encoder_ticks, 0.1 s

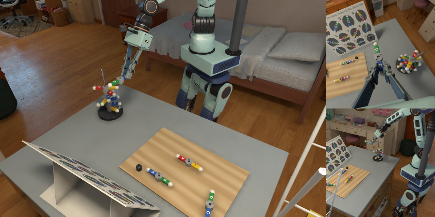R joints -54 11 -46 120 31 21 148, 550 116 1133, 53 14 -84, 27 -96 1, 15. Torso joints 433. Base. Camera 892 942 1641, -42 -66 -63, -84 55 -2
1439,2177,1523,3418,2405,2289,3734,15,433,0,0,2048

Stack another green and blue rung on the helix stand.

1440,2173,1464,3405,2361,2312,3786,0,433,0,0,2048
